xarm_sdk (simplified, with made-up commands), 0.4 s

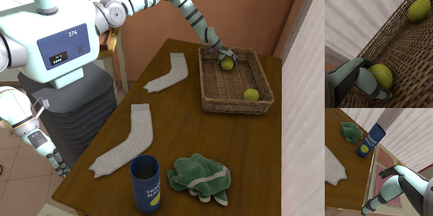R 411 -252 936, 0 0 -100, 100 0 0, 81, tips 13 -10 103, 18 89 104, 3 90 105. L 416 691 812, 14 10 -99, -80 -57 -17, 59, tips 13 -4 105, 18 -75 105, 4 -74 105. Base. Camera 889 -298 1514, -49 51 -70, 72 70 0
right.set_servo_cartesian([411.4, -251.6, 936.3, -179.8, 0.2, 90.0])
right.set_gripper_position(850)
right.move_thumb(12.6, -10.3, 103.3)
right.move_index(17.8, 89.0, 104.3)
right.move_middle(3.4, 89.6, 105.3)
left.set_servo_cartesian([416.3, 691.0, 811.9, -170.2, -0.1, -54.7])
left.set_gripper_position(619)
left.move_thumb(12.7, -3.6, 104.5)
left.move_index(17.8, -75.4, 105.4)
left.move_middle(3.5, -74.4, 105.5)
base.move(0.0, 0.0, 0.0)

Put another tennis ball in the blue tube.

right.set_servo_cartesian([411.3, -251.7, 936.4, -179.8, 0.1, 90.0])
left.set_servo_cartesian([416.3, 691.0, 812.0, -170.2, -0.1, -54.7])
left.set_gripper_position(431)
left.move_thumb(13.7, -16.7, 104.8)
left.move_index(17.8, -66.6, 105.5)
left.move_middle(3.5, -71.3, 104.5)
